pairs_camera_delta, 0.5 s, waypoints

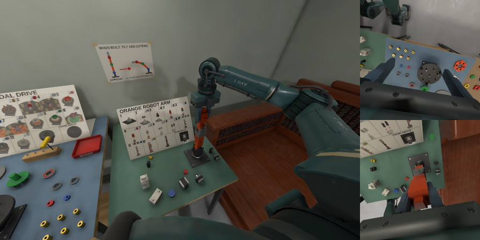R 102 -13 540, 0 78 62, 93 -23 29, 32. L -456 194 145, 0 79 62, -93 23 -29, 110. Base. Head -22 38. Camera 621, 0 -79 -62

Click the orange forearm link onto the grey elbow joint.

R: position x=+0 y=+14 z=+11 rotation rx=+0.1 ry=-0.7 rz=+0.1 grip=-32 | L: position x=+0 y=+1 z=+0 | base forward=-1 left=+0 turn_left=+0.0 | head pan=+0.1 tilt=+0.0
